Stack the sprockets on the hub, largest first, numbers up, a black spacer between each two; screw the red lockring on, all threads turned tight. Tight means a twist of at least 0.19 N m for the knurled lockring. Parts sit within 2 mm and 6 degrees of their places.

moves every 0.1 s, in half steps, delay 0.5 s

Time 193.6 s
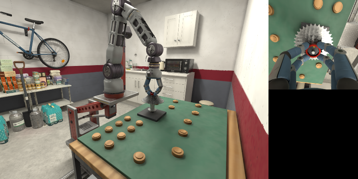C514 R527549426500600500410500544019t519483646i518517646m482518646r482483646e476418467

R500498500500490500500t500499500i500501500m500501500r500499500
R500500500500454500500t500499500r500499500
R500500500500412500500t500497500i500502500m500503500r500497500
R500500500500388500500t500494500i500505500m500506500r500494500
R500500500500384500500t499493500i500506500m500507500
R500500500500384500500t500496500m500504500
R500500500498384499500t500499500i500502500
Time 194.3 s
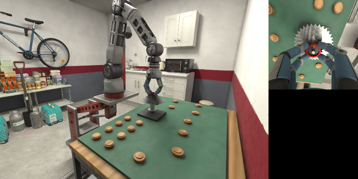C514 R527549426500600500409500541023t519481646i518520646m482520646r482481646e476418467

R500500500498382499500
R499500502499382502500i500499500
R500500500499384502500
R500500500500384500500
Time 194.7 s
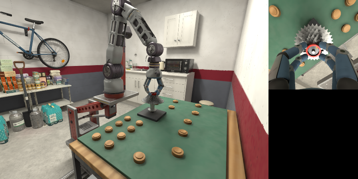C514 R527549426500600501403500474033t519475646i518524647m482524646r482476646e476418467

R498500499500384500500
R500500500500384500500
R500500500500382500500
R500500500500382500500
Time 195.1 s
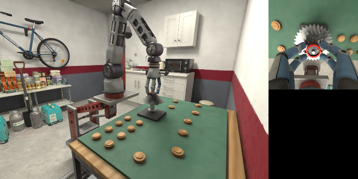C514 R527549426500600500453500412036t519474646i518526647m482526646r482474646e476418467

R500500500500384500500
R500500500498384499500
R500500500498384499500
R500500500499382502500
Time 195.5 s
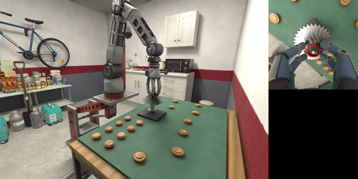C514 R527549426500600500542500409035t519474646i518526647m482526646r482474646e476418467

R500500500499382502500
R500500500500384500500
R500500500500384500500
R500502500500384500500
